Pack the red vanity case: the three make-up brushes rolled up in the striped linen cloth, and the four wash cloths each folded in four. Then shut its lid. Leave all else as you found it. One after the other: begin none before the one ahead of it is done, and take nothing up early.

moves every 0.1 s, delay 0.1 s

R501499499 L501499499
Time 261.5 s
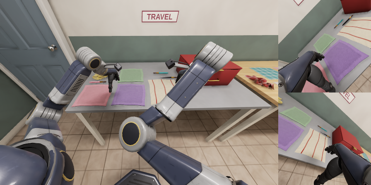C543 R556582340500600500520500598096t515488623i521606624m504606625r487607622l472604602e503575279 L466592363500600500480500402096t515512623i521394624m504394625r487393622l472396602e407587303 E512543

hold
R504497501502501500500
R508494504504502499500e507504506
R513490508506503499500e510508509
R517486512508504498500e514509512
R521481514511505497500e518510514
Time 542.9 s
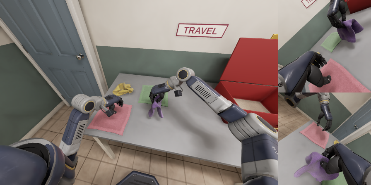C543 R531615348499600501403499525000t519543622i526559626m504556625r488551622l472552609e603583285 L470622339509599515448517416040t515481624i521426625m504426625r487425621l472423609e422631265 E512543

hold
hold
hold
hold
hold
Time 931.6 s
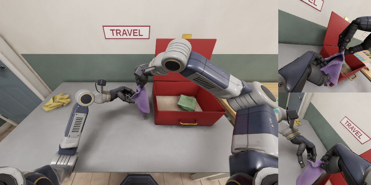C542 R505574341490598514444482581001t514536625i521551626m503553626r487547621l472549610e597560302 L497597339585550486483500401027t515474624i521432625m504432625r488431621l473430609e423627271 E500542

Lt500496500i500505500m500505500r500504500l500505500
L500500499i500505500m500505500r500504500l500505500
Lt500496500i500505500m500505500r500504500l500505500
Lt500496500i500505500m500505500r500504500l500505500
Li500505500m500505500r500504500l500505500
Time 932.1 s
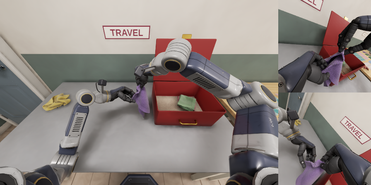C542 R505574341490598514444482581001t514536625i521551626m503553626r487547621l472549610e597560301 L497597339585550485483500401014t515469624i521440626m504440625r488437621l472438609e423627271 E500542

Lt500496500i500506500m500505500r500504500l500505500
Lt500496500i500506500m500505500r500504500l500505500
Lt500496500i500506500m500505500r500504500l500505500
Lt500496500i500506499m500506499r500504500l500505500
Lt500496500i500506499m500506500r500504500l500505500
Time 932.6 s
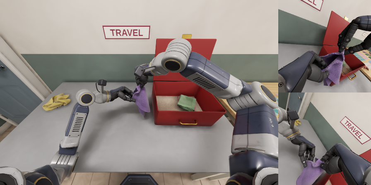C542 R505574341490598514444482581001t514536625i521551626m503553626r487547621l472549610e597560301 L497597339585550485483500401002t515464625i521447626m504447626r488443621l472445609e423627271 E500542

Lt500495500i500506499m500505500r500504500l500505500
Lt500493500m500505500r500504500l501504500
Lt500490497i499506498m500504498r500508500
Lt502475491i498513495m501509496
Lt504463482i497520490m501513493l500501500
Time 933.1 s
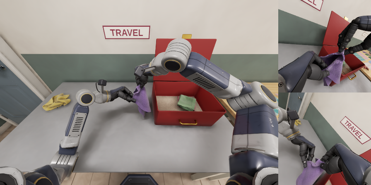C542 R505574341490598514444482581001t514536625i521551626m503553626r487547621l472549610e597560301 L497597339585550485483500401000t515464626i522450626m504450627r488451622l473451609e423627271 E500542

Lt504460480i497522489m501513493
Lt504461480
hold
hold
hold
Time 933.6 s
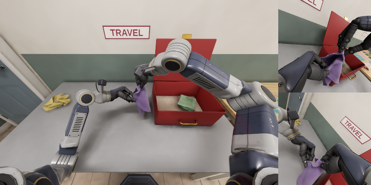C542 R505574341490598514444482581001t514536625i521551626m503553626r487547621l472549610e597560301 L497597339585550485483500401000t517463625i522449626m508449627r488453621l472451609e423627271 E500542

hold
hold
hold
hold
hold
hold
